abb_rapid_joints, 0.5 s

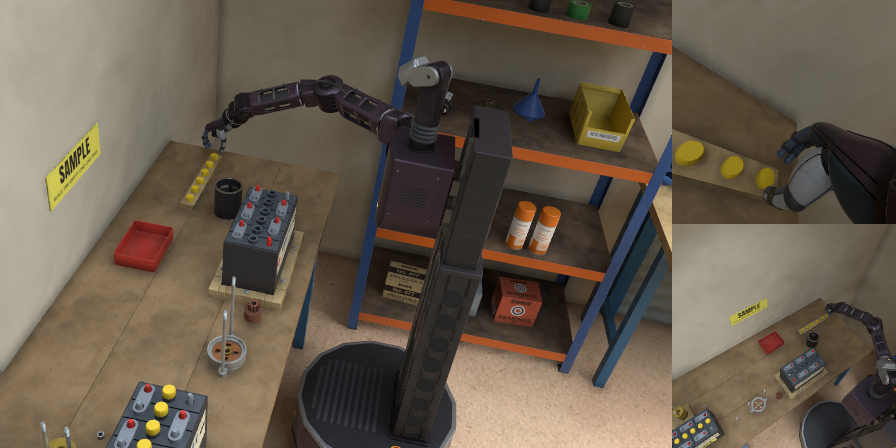R joints 92 41 -119 53 82 -39 44, 664 -357 841, -1 0 -100, 94 -33 0, 36, tips 13 15 104, 19 64 105, 5 64 105, -8 34 55, -18 32 50. Torso joints 601. Base. Camera 133 1497 2011, 5 -80 -59, -98 -15 13
MoveAbsJ [91.6,40.9,-118.6,53.2,81.5,-38.7,44.2], vmax, fine, tool0;
g_MoveTo 36.2;
Set_thumb [12.6,14.9,104.3];
Set_index [19.4,63.8,105.3];
Set_middle [5.3,63.7,105.4];
Set_ring [-8.0,34.1,55.3];
Set_little [-17.6,32.5,49.8];
Set_torso [600.9];
Set_base [0.0,0.0,0.0];

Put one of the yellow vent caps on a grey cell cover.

MoveAbsJ [88.1,38.8,-120.4,49.7,82.6,-34.7,44.6], vmax, fine, tool0;
g_MoveTo 36.3;
Set_thumb [12.1,15.1,104.6];
Set_middle [5.2,63.4,105.7];
Set_ring [-8.1,34.1,54.9];
Set_little [-18.0,33.0,49.2];
